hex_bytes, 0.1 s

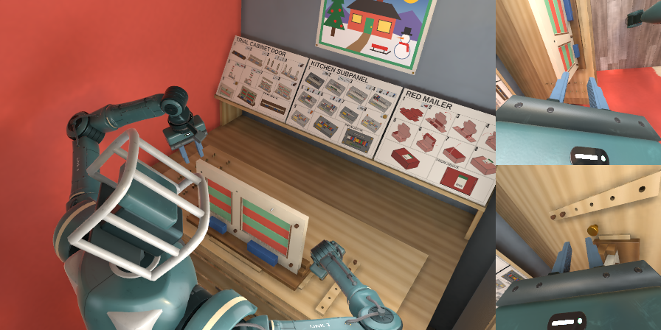R 290 1025 828, 28 83 49, -65 54 -54, 27. L -144 706 968, 16 97 19, -87 23 -44, 36. Base. Camera 1154, 2 61 80, 100 -3 0

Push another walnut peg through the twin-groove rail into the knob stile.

81E7C984E7AF8088CCC07800800800800800800ACC800800800
